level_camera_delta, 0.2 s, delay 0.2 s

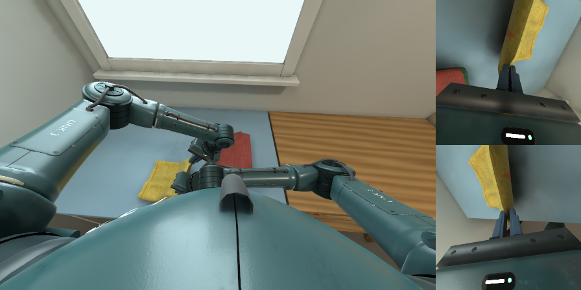R -133 506 189, -56 81 16, 79 59 -18, 8. L -104 510 318, -60 80 7, -78 -60 18, 3. Base. Head 5 52. Camera 616, 0 79 62, 100 0 0

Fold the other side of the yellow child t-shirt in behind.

R488475501498500492499 L493480501499500493497 B500500500
